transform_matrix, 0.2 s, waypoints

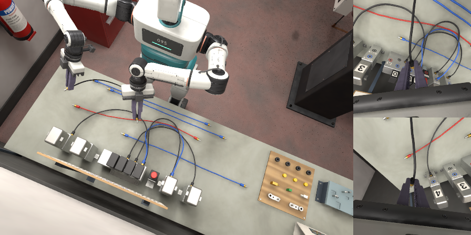R 486 -314 226, 45 -14 -88, 54 83 15, 12. L 493 27 224, 45 13 -88, -53 83 -15, 12. Base. Camera 780 214 1241, -33 -1 -94, -37 92 12
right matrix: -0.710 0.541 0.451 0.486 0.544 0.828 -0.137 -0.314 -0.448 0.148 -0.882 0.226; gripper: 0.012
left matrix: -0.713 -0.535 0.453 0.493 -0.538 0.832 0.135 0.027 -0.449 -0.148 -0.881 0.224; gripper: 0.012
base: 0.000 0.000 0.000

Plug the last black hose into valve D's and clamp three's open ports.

right matrix: -0.808 0.325 0.492 0.518 0.377 0.926 0.008 -0.215 -0.453 0.192 -0.870 0.234; gripper: 0.000
left matrix: -0.817 -0.290 0.498 0.528 -0.351 0.936 -0.031 0.018 -0.457 -0.201 -0.867 0.227; gripper: 0.000
base: 0.001 0.000 0.000
